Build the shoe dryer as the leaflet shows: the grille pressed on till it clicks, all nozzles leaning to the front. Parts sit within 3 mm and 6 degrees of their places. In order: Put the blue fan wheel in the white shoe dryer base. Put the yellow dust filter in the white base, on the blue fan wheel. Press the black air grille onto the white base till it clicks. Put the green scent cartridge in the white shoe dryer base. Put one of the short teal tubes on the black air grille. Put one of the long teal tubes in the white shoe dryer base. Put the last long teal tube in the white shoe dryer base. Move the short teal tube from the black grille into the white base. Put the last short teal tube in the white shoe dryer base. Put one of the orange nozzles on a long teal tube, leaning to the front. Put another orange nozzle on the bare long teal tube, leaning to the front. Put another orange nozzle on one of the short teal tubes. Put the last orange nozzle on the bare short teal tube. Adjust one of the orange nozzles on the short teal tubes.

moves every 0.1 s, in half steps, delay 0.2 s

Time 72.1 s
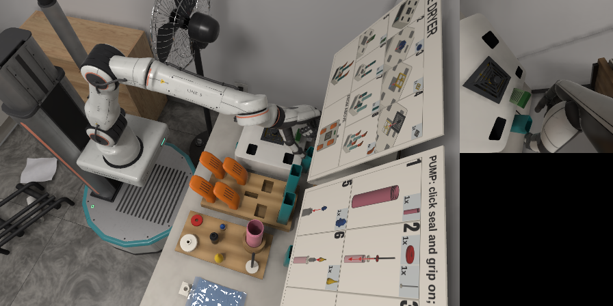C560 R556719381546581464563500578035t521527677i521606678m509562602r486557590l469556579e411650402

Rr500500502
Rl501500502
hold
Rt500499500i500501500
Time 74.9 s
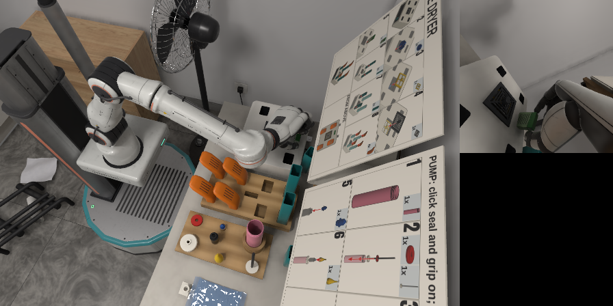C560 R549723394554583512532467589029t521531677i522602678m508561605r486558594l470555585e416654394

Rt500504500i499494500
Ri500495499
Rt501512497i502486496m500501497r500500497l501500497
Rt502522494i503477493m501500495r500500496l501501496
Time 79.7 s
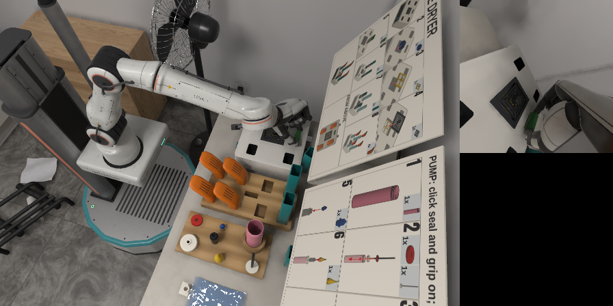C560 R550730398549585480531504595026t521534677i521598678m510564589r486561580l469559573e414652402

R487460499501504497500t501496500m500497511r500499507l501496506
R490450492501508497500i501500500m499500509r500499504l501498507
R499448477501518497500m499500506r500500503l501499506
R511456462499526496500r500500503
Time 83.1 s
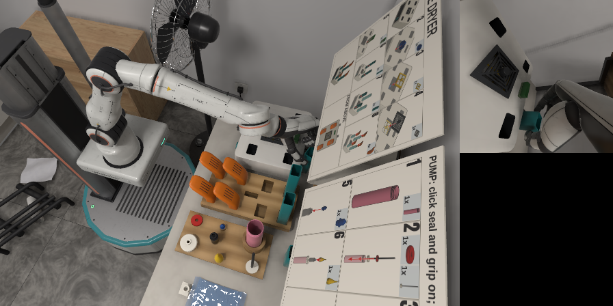C560 R558728379546581462564500577027t522533677i522600678m509562605r486557593l470555585e414652401

Rt501500500i500497499
Rt500509498i501489497m500500499r500500499l500500498
Rt501519495i502481494m500500496r500500496l501500496
R498496501t502526493i504475492m500500495r500500496
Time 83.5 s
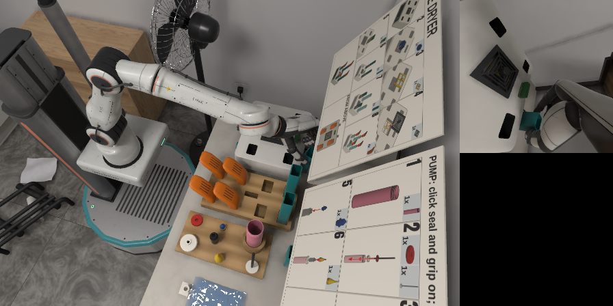C560 R558728379546580462564500577022t521535677i522595679m509562605r486557593l470555585e414652401

R498480501499500498500m500500495r500500496l501501496
R496462501497498495500m500500495r500500496l501501496
R491448501491492487500m500500496r500500496
R488440503487486480500m500500496r500501496l500501497
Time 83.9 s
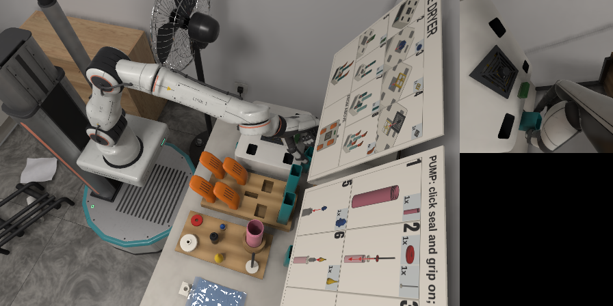C560 R558727379546580462564500577020t521536676i522593678m509562600r486557589l470556580e413651401

R483430507483482478500m500500496r500501496l500501497
R478422510484478479500m500500496r499501496l500501497
R467416519491478487500m500501496r499501497l500501497
R455412527498478494500
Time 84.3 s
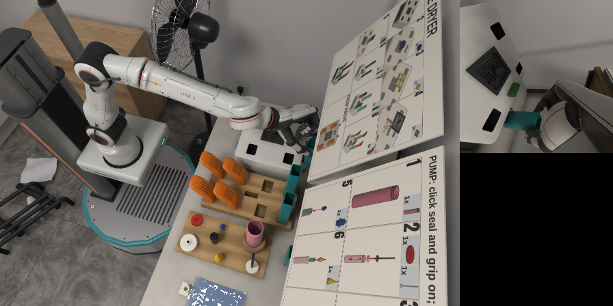C560 R557716379557572461557499582020t521537676i522593678m509562595r486557585l470557576e405648403

R447424535507480510500m500502498r500502498l500501498
R442446539513484523500
R437470542510488522500
R427488546507492517500m500500499r499502499l500501500
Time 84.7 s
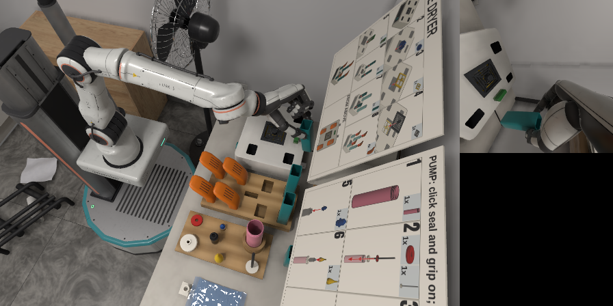C560 R548696386569566469542499591020t521537676i522593678m509563590r486558581l469558573e396645406

R418506550504496514500
R412522551503496512500
R416530551504496509500
R422534549504496509500
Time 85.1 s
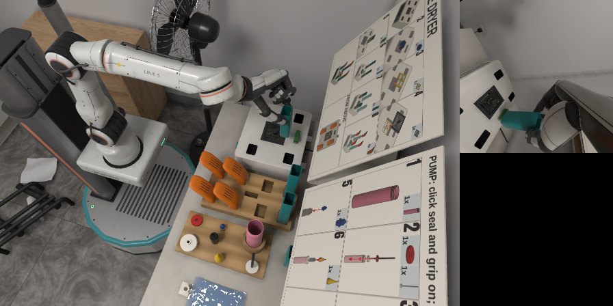C560 R535693395562575477536499593021t521537676i522593678m509564589r486560579l469559572e387644409

R435534543504494509500
R449534536503494508500
R468530524503496508500
R480526513
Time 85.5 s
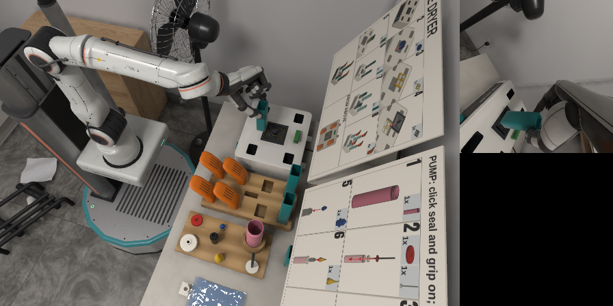C560 R517700405559578480533500594021t521537676i522593678m509564589r485561579l469560572e372643413

R492518506
R497512502
R499504498
hold
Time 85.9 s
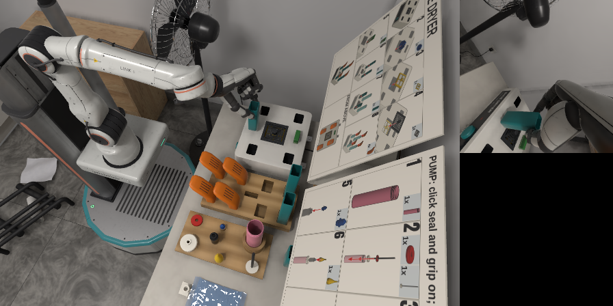C560 R511706410557580482531500595021t521537676i522593678m509564589r485561579l469560572e369644414

hold
hold
R500502500
R502506499499502503500
R502508499t503525494
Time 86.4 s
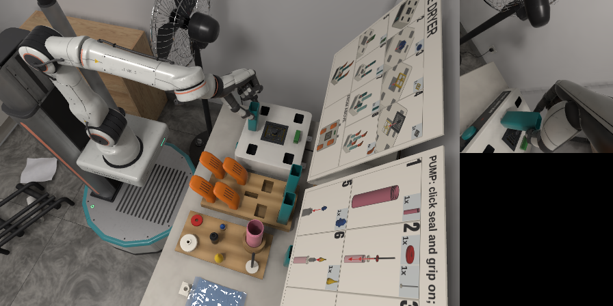C560 R511707410556581482531500595021t521537676i522593678m509564589r485561579l469560572e369643414

R502508499501502502500
R499510498
R499510498
hold
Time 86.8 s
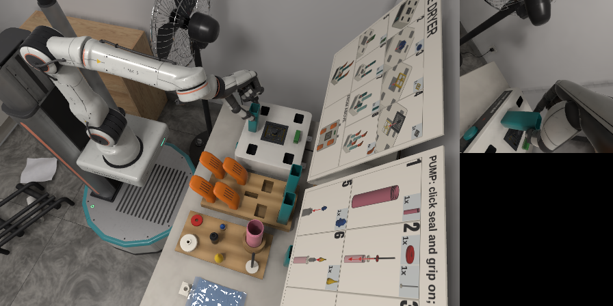C560 R511709410555581481532500595021t522537676i522594678m509564589r485561579l469560572e371643414

R499498498
hold
hold
hold
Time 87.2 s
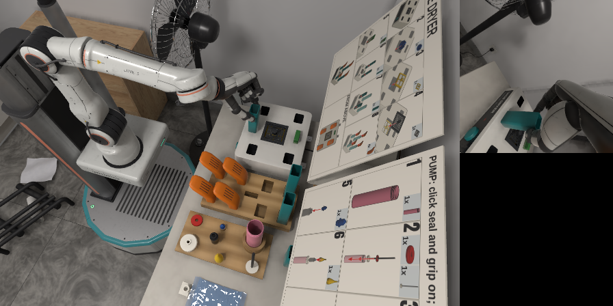C560 R511710410555581481532500595021t522537676i522594678m509564589r485561579l469560572e371643414

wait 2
R498500501t501514497i501486497
Rt500501500i500499500
Rt500499500i500501500
Rt501498500i501501500
Ri501501500
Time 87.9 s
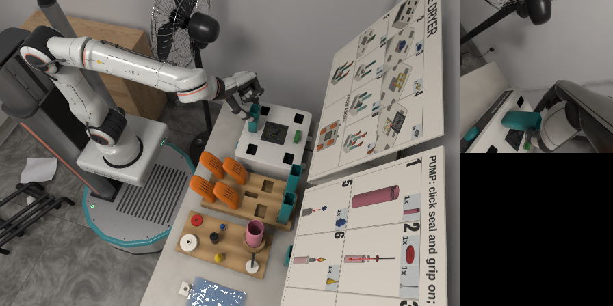C560 R511710410555582481532500595023t521536677i522595678m509564589r485561579l469560572e371643414

Rt500498500i500502500
R499498498t500493500i500508500m500499505r500499502l500499502
Ri499509500m500498510r500497509l501497507
Rt500495500m500497511r500499507l501498505
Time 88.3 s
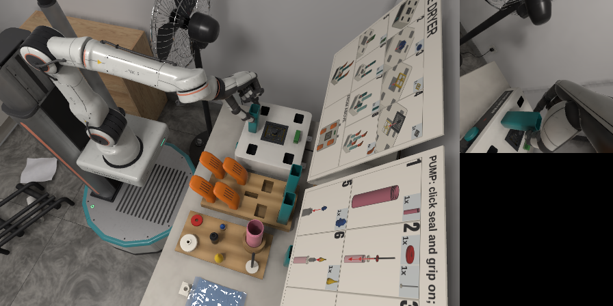C560 R511710410555582481532500595026t522533677i522598678m509564589r485561579l468560572e371643414

Rm500500509r500499504l501498507
Rm500500506r500500503l500500504
Rm500501504
R496492501r500500503l501500502
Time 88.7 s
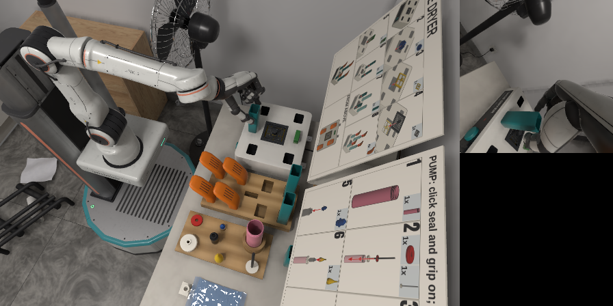C560 R511710410555582481532500595035t522527677i522606678m509561601r486559587l469557579e371643414

R489476502r500500503
R485462503r500500503
R484452498l501499501
R491448479r500499502
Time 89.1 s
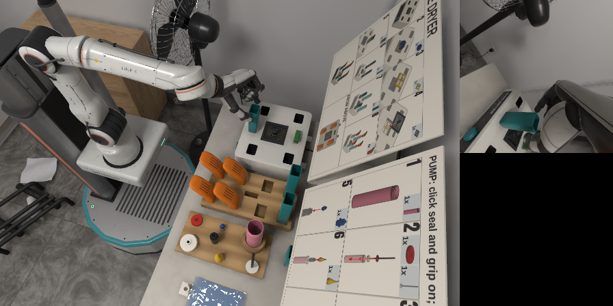C560 R511708410555582481532500595036t522527677i522606678m509562605r486558591l469557583e369643414

R504448447l501499501
R516454420l500500501
R524462402
R527472396
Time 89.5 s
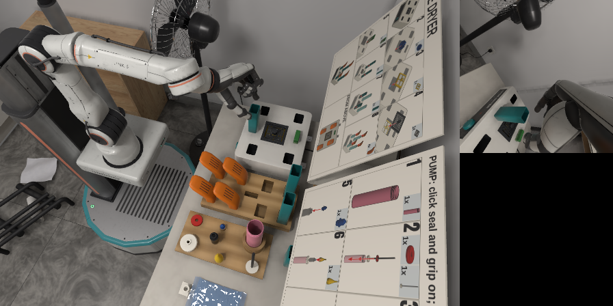C560 R510695403555581481532500595036t522527677i522606678m509562605r486557593l470555584e369644415

R528482390
R529490388
R529500388
R528506390
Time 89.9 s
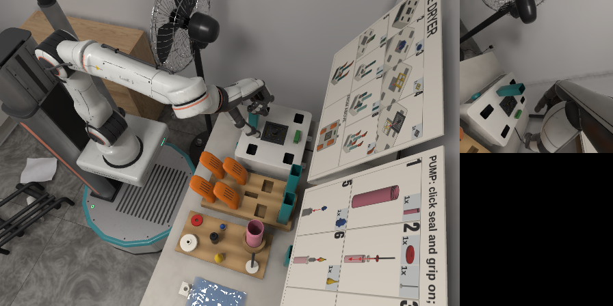C560 R516690381555582482532499595036t522527677i522606678m509562605r486557594l469556585e382643409

R528510390497500499500
R527514389
R527520391
R527524396
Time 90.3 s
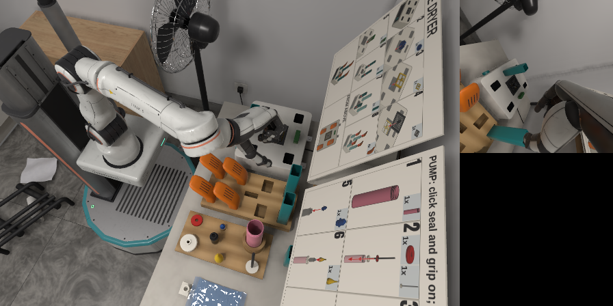C560 R523691358555582483531499595036t522527677i522606678m509562605r486557594l469556585e397647398

R526532409
R524538427
R520544446499500498500
R516542466
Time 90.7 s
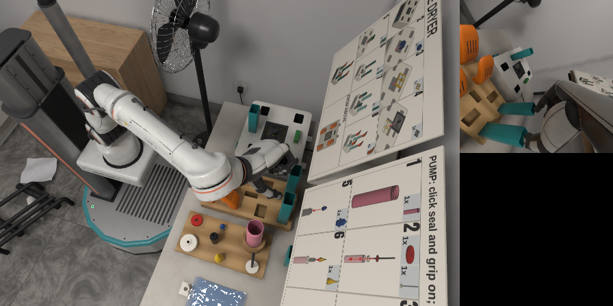C560 R529697337554582483531499595036t522527677i522606678m509562605r486557594l469556585e410654383

R511536483
R508526494
R504514499
R501508502
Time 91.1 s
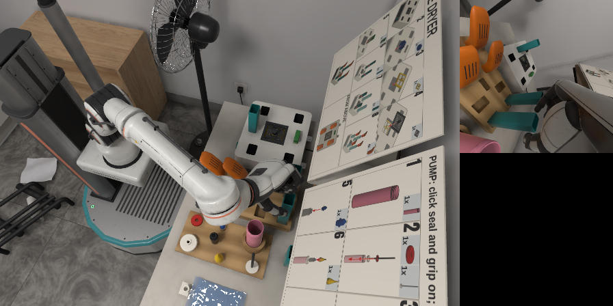C560 R532706330555582483531499595036t522527677i522606678m509562605r486557594l469556585e415660377

hold
hold
hold
Rt500505500i500494500
hold
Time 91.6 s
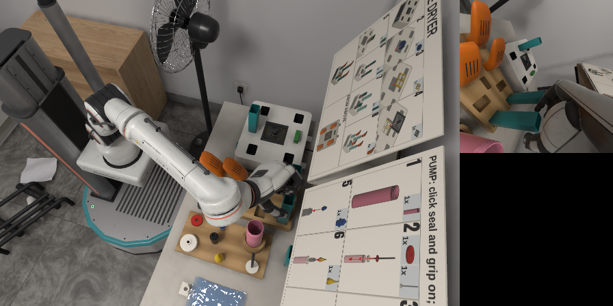C560 R533708330555582483531499595036t522527677i522606678m509562605r486557594l469556585e415660377

Rt500505500i500494500
Rt500504500i500494500
Rt499504500i499494500
Rt499504500i499493500
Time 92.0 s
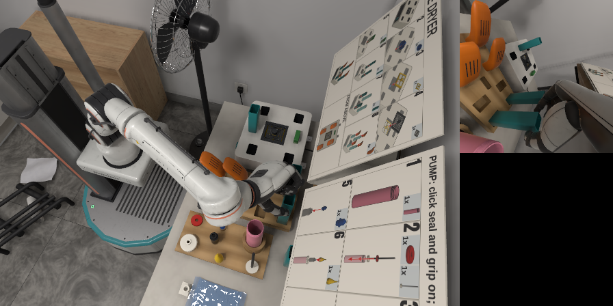C560 R533708330555582483531499595028t522532677i522600678m509562605r486557594l469556585e415660377

Rt500504500i500493500
Rt501504499i501494498
Rt501513497i502486496m500500497r500500497l501500497
Rt502523494i504478493m500500495r500500496l501501496
